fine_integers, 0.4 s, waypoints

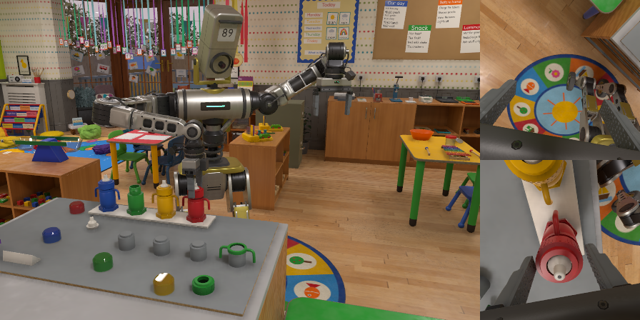R 379 -113 124, 0 0 -100, -90 43 0, 66. L 337 386 371, 0 0 -100, 0 -100 0, 110. Base. Camera 1593 -222 571, -94 20 -27, 21 98 0
37854,-11325,12420,-16805,26533,25,6595,33725,38610,37068,31415,6,1,11000,0,0,0

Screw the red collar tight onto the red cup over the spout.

37854,-11334,12419,-16821,26522,25,4895,33728,38613,37066,31416,6,1,11000,-1,2,1
